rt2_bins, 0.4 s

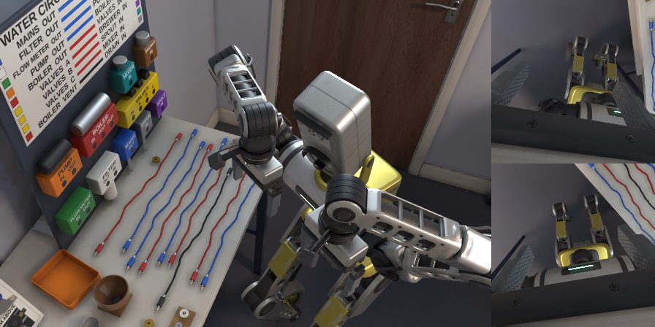R 278 -16 434, 0 0 -100, 0 -100 0, 110. L 273 206 434, 0 0 -100, 0 -100 0, 110. Base. Camera 693 498 1265, -40 -53 -75, -81 59 2

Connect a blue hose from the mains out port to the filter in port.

0 128 127 128 128 128 128 0 128 128 128 128 128 128 0 128 128 91
